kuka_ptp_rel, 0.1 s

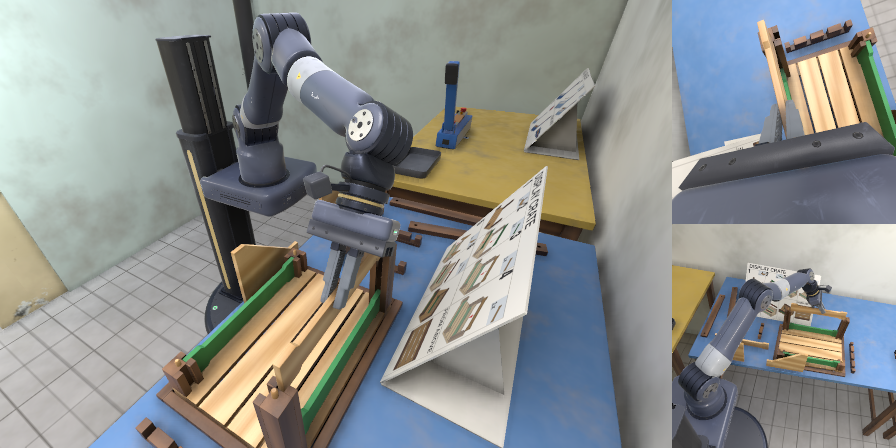R joints 32 57 42 -32 65 -111, 578 -457 968, -1 -57 -82, -100 2 0, 9. Torso joints 460. Base. Camera 735 -723 1293, -41 72 -56, 88 48 -3

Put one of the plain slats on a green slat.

PTP_REL {A1 -0.09, A2 0.07, A3 0.22, A4 -0.10, A5 -0.20, A6 0.25}
GRIP(0.2)
